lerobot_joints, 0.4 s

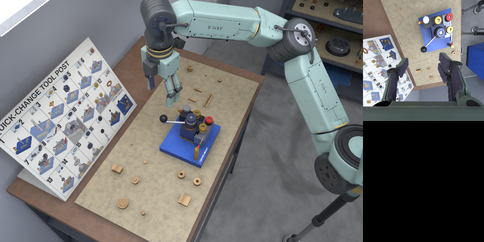R joints 38 123 -79 76 -59 106 147, 743 63 257, 0 0 -100, -98 20 0, 71. Torso joints 583. Base. Camera 421 551 906, 28 -53 -80, -87 -48 1
{"j1.pos": 38.2, "j2.pos": 122.9, "j3.pos": -79.4, "j4.pos": 75.7, "j5.pos": -59.4, "j6.pos": 106.4, "j7.pos": 146.8, "grip.pos": 59, "t1.pos": 583.3, "forward.pos": 0.0, "left.pos": 0.0, "turn_left.pos": 0.0}

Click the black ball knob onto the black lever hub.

{"j1.pos": 37.6, "j2.pos": 123.6, "j3.pos": -79.3, "j4.pos": 74.4, "j5.pos": -59.1, "j6.pos": 107.3, "j7.pos": 146.4, "grip.pos": 59, "t1.pos": 583.2, "forward.pos": 0.0, "left.pos": 0.0, "turn_left.pos": 0.0}
